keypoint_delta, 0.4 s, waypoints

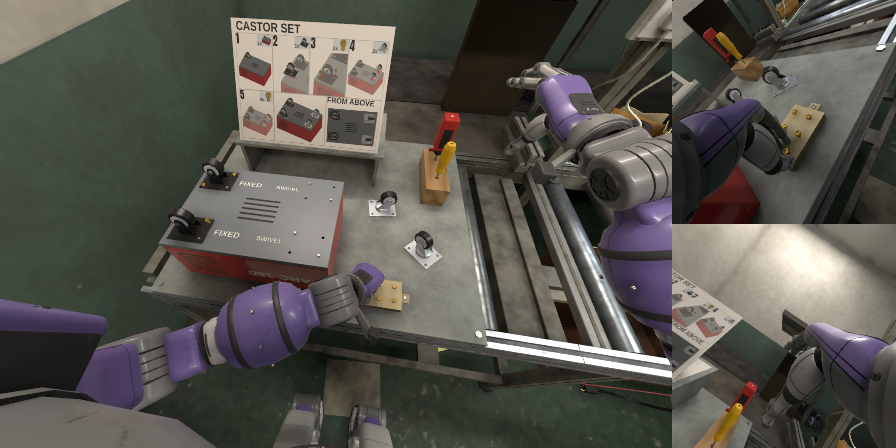R 317 260 417, -1 71 71, -2 -71 71, 96, tips 15 -12 123, 21 106 124, 4 106 125, -13 107 122. L 71 598 208, 0 100 0, -63 0 -78, 18, tips 15 -30 124, 21 -63 125, 4 -63 125, -12 -64 122. Base. Head 9 55. Camera 633, 0 82 57, 100 0 0

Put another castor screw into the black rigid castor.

Rt500500500r500500500 L500503500501499500501499500t500501500i500501500m500500500r500501500
